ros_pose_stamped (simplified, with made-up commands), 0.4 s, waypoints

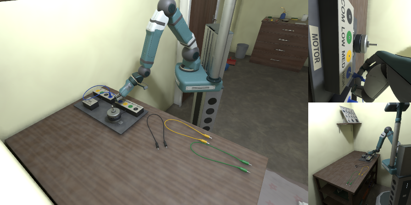R 539 233 70, 71 -19 -67, 33 94 8, 2, tips 18 33 107, 19 55 109, 7 45 63. Base. Camera 327 1087 667, -2 -80 -60, -100 3 -2
pose: {position: {x: 0.5394, y: 0.2326, z: 0.0703}, orientation: {x: 0.171, y: 0.899, z: -0.032, w: 0.402}}
gripper: {position: 0.0016}
thumb: {thumb_x: 0.0179, thumb_y: 0.0331, thumb_z: 0.1068}
index: {index_x: 0.0191, index_y: 0.0547, index_z: 0.1089}
middle: {middle_x: 0.0067, middle_y: 0.0448, middle_z: 0.0630}
base: {forward: 0.0000, left: 0.0000, turn_left: 0.000}

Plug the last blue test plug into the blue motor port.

pose: {position: {x: 0.5313, y: 0.2355, z: 0.0704}, orientation: {x: 0.158, y: 0.894, z: -0.028, w: 0.419}}
gripper: {position: 0.0000}
thumb: {thumb_x: 0.0171, thumb_y: 0.0361, thumb_z: 0.1040}
index: {index_x: 0.0205, index_y: 0.0453, index_z: 0.1035}
middle: {middle_x: 0.0067, middle_y: 0.0443, middle_z: 0.0637}
base: {forward: 0.0001, left: 0.0000, turn_left: 0.000}
